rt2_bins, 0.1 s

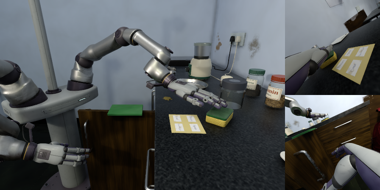R 392 -146 674, -12 84 -53, 99 15 2, 106, tips 16 -13 135, 28 115 137, 6 116 137, -18 116 134. L 795 125 839, 39 -2 -92, -92 3 -39, 32, tips 61 -114 82, 33 -158 106, 6 -168 113, -22 -159 107. Camera 972 -436 1129, -56 75 -34, 81 59 -2

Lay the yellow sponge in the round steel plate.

0 128 128 128 128 128 128 0 128 128 128 128 128 128 128 128 128 128 128 128 130 127 138 123 125 134 175 128 128 128 128 128 128 128 128 128 128 128 128
